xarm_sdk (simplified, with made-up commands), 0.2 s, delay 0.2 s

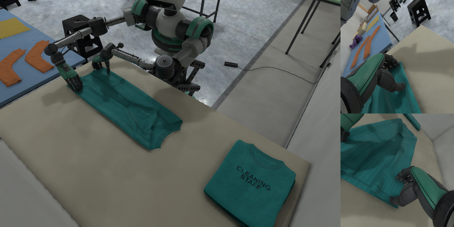R 639 -244 18, 1 2 -100, 0 100 2, 58, tips 15 10 124, 20 83 125, 4 83 126, -13 83 122, -28 86 110. L 436 -241 19, 0 -4 -100, 0 100 -4, 57, tips 15 -11 125, 21 -83 125, 4 -83 125, -12 -83 121, -27 -86 109. Base. Camera 1059 727 852, -54 -38 -75, -61 79 5
right.set_servo_cartesian([639.4, -244.2, 17.9, 179.1, 0.4, -179.9])
right.set_gripper_position(513)
right.move_thumb(14.6, 10.2, 124.2)
right.move_index(20.4, 83.3, 125.4)
right.move_middle(3.9, 82.9, 125.5)
right.move_ring(-12.6, 83.0, 122.0)
right.move_little(-27.6, 85.8, 109.7)
left.set_servo_cartesian([435.7, -240.7, 18.6, -177.9, -0.2, 179.9])
left.set_gripper_position(509)
left.move_thumb(14.7, -10.7, 124.8)
left.move_index(21.5, -83.3, 125.5)
left.move_middle(4.1, -83.2, 125.2)
left.move_ring(-12.4, -83.4, 121.5)
left.move_little(-27.5, -85.6, 109.0)
base.move(0.0, 0.0, 0.0)

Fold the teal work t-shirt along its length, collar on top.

right.set_servo_cartesian([639.3, -241.7, 13.4, 178.9, 0.2, -180.0])
right.set_gripper_position(248)
right.move_thumb(16.6, 36.4, 121.2)
right.move_index(20.4, 69.6, 124.4)
right.move_middle(3.9, 75.4, 124.5)
right.move_ring(-12.6, 77.1, 122.0)
right.move_little(-27.7, 79.8, 109.7)
left.set_servo_cartesian([436.5, -238.2, 14.3, -177.8, -0.3, 179.9])
left.set_gripper_position(196)
left.move_thumb(16.6, -40.6, 118.7)
left.move_index(20.3, -66.7, 123.5)
left.move_middle(4.1, -73.8, 123.7)
left.move_ring(-12.4, -77.4, 121.5)
left.move_little(-27.5, -79.6, 109.0)
base.move(0.1, 0.0, 0.0)
